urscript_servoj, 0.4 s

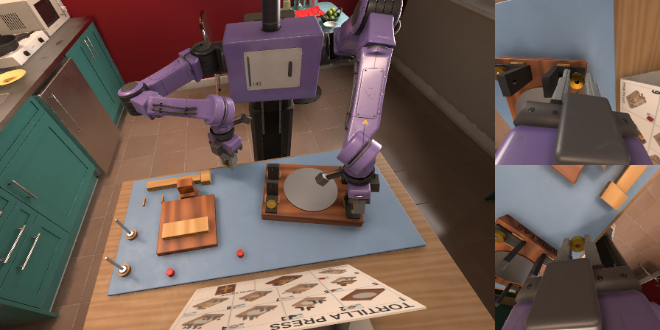R joints 83 52 102 119 48 121 -115, 427 -161 117, 0 0 -100, -62 -78 0, 27. L joints 133 -1 13 81 -10 -65 119, 590 212 100, 6 23 -97, 97 -24 0, 29. Torso joints 766. Base. Camera 950 -41 709, -65 -8 -76, -1 100 -9
servoj([1.4493, 0.8994, 1.7739, 2.0844, 0.8361, 2.1046, -2.0148]) # right
rq_move(182) # right
servoj([2.3228, -0.0116, 0.2216, 1.4089, -0.1824, -1.1289, 2.0846]) # left
rq_move(177) # left
set_torso([0.766])
set_base([0.000, 0.000, 0.0000])

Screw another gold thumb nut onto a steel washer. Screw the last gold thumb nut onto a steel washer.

servoj([1.5153, 0.5404, 1.6767, 1.9784, 0.8734, 2.0408, -2.3566]) # right
rq_move(255) # right
servoj([2.3209, -0.0118, 0.2211, 1.4104, -0.1843, -1.1237, 2.0830]) # left
rq_move(254) # left
set_torso([0.768])
set_base([0.000, 0.000, -0.0001])
